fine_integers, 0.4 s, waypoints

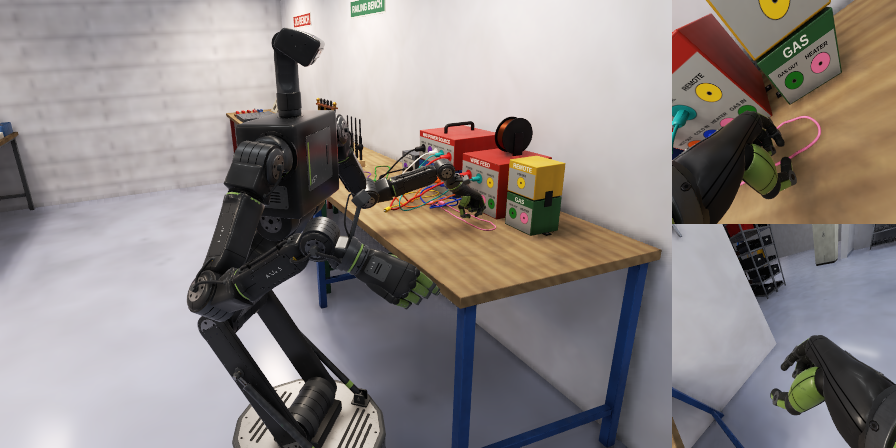R 458 -356 1021, 42 67 -61, 84 -55 -1, 19, tips 14 23 124, 15 71 125, 6 44 74, -10 40 66, -22 39 59. L 443 576 831, 7 -7 -100, -72 -69 0, 8, tips 18 -30 106, 18 -64 108, 6 -43 75, -10 -40 66, -21 -40 59. Base. Camera 623 -1182 1457, -36 87 -34, 93 36 -5
45823,-35601,102084,-21935,-11814,-10652,1908,1440,2304,12390,1486,7062,12544,630,4362,7387,-1003,3993,6568,-2175,3918,5918,44313,57648,83110,28530,-12249,1351,830,1769,-3021,10602,1811,-6391,10752,594,-4313,7458,-986,-4020,6575,-2142,-3955,5941,0,0,0

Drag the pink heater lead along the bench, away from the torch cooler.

45829,-35602,102079,-21934,-11817,-10659,1908,1455,2310,12391,1459,7080,12533,658,4348,7397,-1008,3985,6572,-2151,3914,5913,46229,56489,81357,28535,-12248,1357,848,1755,-3001,10612,1807,-6397,10746,561,-4322,7414,-947,-3981,6654,-2121,-3965,5942,3,-1,0
